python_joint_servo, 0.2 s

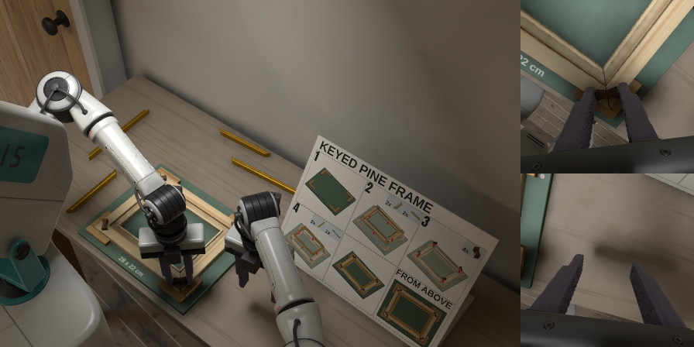R joints 101 37 -93 102 -80 92 -134, 450 -150 939, 0 0 -100, 32 -95 0, 64. L joints 113 13 -110 109 -72 70 142, 357 9 891, 0 0 -100, 80 -60 0, 33. Torso joints 310. Base. Camera 0 -657 2071, 44 49 -75, 74 -68 -1
right.servo_j([1.763, 0.647, -1.615, 1.776, -1.404, 1.611, -2.336])
right.gripper.move(0.064)
left.servo_j([1.975, 0.223, -1.923, 1.905, -1.257, 1.217, 2.477])
left.gripper.move(0.033)
torso.move(0.310)
base.move(0.000, 0.000, 0.000)

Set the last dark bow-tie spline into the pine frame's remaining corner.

left.servo_j([1.974, 0.223, -1.924, 1.906, -1.258, 1.216, 2.478])
left.gripper.move(0.046)
